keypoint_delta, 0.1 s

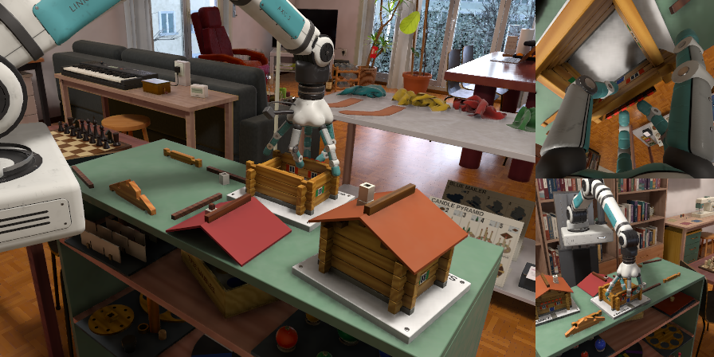R 105 380 1023, 1 100 0, 64 0 77, 41, tips 0 -29 146, 99 -32 140, 17 22 146, -17 22 146, -98 -32 140. Base. Camera 470, 1 39 92, 100 -3 0

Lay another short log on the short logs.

R500496500496500497502500504t500500500i510497492m500501500r500501500l489497492 B500500500
